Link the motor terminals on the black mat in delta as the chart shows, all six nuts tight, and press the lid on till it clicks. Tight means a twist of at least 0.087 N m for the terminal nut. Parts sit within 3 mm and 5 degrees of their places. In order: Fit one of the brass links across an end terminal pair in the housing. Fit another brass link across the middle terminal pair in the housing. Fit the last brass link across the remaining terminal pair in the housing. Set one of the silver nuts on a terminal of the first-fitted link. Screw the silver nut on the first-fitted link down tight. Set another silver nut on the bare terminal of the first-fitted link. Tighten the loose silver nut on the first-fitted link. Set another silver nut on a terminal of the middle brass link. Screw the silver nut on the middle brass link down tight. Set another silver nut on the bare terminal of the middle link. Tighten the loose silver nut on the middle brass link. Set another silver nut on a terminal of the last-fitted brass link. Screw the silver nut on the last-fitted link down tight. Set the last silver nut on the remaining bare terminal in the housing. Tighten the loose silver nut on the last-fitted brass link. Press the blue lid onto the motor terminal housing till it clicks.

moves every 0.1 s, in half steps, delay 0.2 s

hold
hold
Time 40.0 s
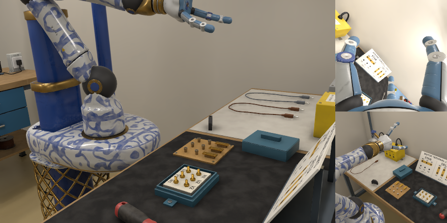C518 R533500460589513455464458417142t500418647i571541647m429541647e399480508

Re494502480
Re492504470
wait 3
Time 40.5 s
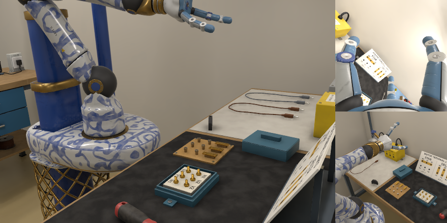C518 R533500460589513455464458417142t500418647i571541647m429541647e398480504

hold
B498500500
B487500500
B472500500
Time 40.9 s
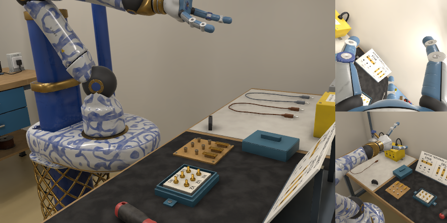C518 R533500460589513455464458417142t500418647i571541647m429541647e398480504

B460500500
B459500500
B468500500
B485500500
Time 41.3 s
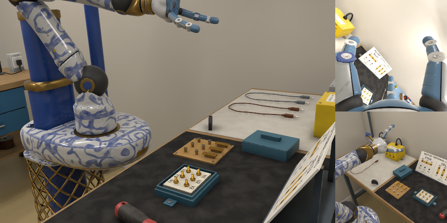C518 R521499468589513455464458417142t500418647i571541647m429541647e386480512

hold
hold
hold
hold
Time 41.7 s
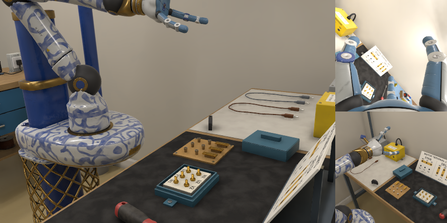C518 R518500470589513455464458417142t500418647i571541647m429541647e383480514

hold
R502506496502500502500t500503500i498499500m502499500
R506512494504502504500t500508500i493496500m507496500
R512524488506504506500t500512500i490494500m510494500
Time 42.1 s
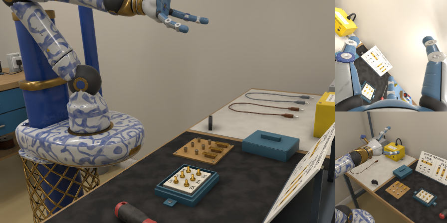C518 R518500470589513455464458417142t500419647i570541647m430541647e383480514

R516534484508504510500t500510500i491495500m509495500
R518548478514506514500t500508500i491495500m509495500
R522556476516508516500t500506500i491495500m509495500
R522562474518508518500t500505500i491495500m509495500
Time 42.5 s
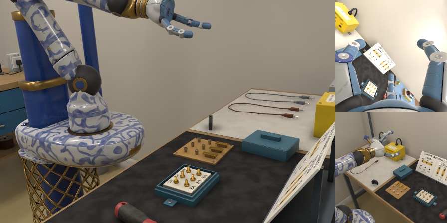C518 R520506467587520454464460416122t500431647i560534647m440534647e387478515

R522564474518508520500t500506500i491495500m509495500
R520564476518508520500t500507500i491495500m509495500e570478519
R520564476518508518500t500507500i491494500m509494500e562482497
R516562478518508518500t500508500i490494500m510494500e550488475
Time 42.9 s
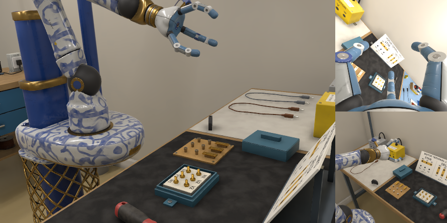C518 R525519462580537453464466413100t500439647i549528647m451528647e400473520

R514560482518508518500t500508500i490494500m510494500e544490464
R512560486518508520500t500508500i490494500m510494500
R512560486518508520500t500508500i489494500m511494500
R510558488518508520500t500510500i489494500m511494500
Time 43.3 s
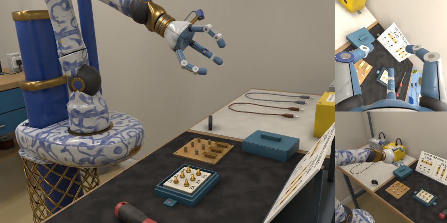C518 R528534458570555454463473411073t500450647i536521647m464521647e414469515

R508556488518508520500t500512499i489494499m511494499
R506552490518508518500t500512499i495497499m505497499
R506548494518508518500t500512500i495497500m505497500
R506540496514506516500t500512500
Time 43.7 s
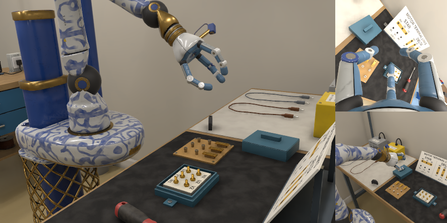C518 R529546455558570459461479410046t500463646i524514647m476514647e425469511

R504532498512506512500t500505499i490495497m510495497
R502520498508504508500t500501500i499500500m501500500
R500510500504502504500t500502500
R500506500502502502500
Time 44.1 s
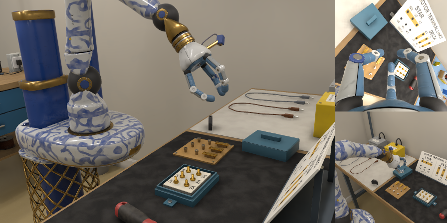C518 R530553455550578463459483410030t500473646i518511645m482511645e433469512

hold
Ri501500500m499500500
hold
hold
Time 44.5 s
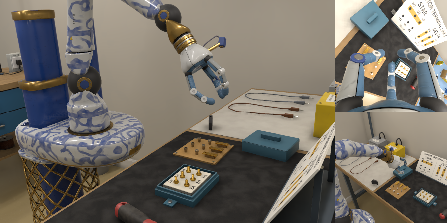C518 R530554455549579463459484410034t500475646i522512647m478512647e434469512

R500500498
R500500492498500498500
R502498482494500496500
R502498470488498492500
R502498460484496488500
R502496452482496486500
